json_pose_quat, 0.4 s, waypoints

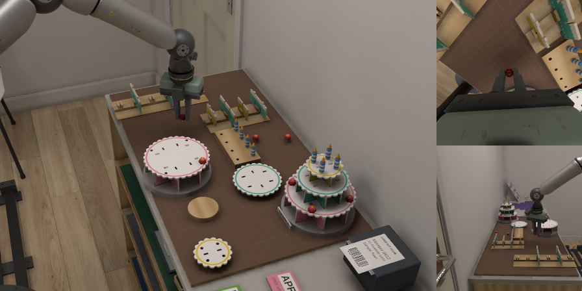R 669 55 81, 0 0 -100, 83 -57 0, 18. Base. Camera 268 -1200 1004, 30 73 -62, 93 -37 1
{"arm": {"position": [0.669, 0.055, 0.081], "rotation": [0.000, -0.885, -0.466, -0.001], "gripper": 0.018}, "base": [0.000, 0.000, 0.000]}

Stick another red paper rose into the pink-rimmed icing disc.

{"arm": {"position": [0.649, -0.026, 0.122], "rotation": [0.001, -0.933, -0.359, 0.003], "gripper": 0.016}}
